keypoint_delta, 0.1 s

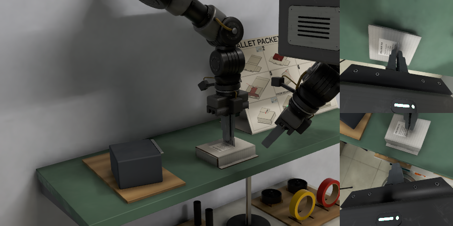R 227 427 1057, -56 79 26, 43 0 91, 0. L 140 445 1167, 0 100 0, 84 0 54, 5. Camera 505, -2 30 95, 100 5 0

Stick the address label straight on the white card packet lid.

R500500500498500496501500504 L500500500503500503496500498
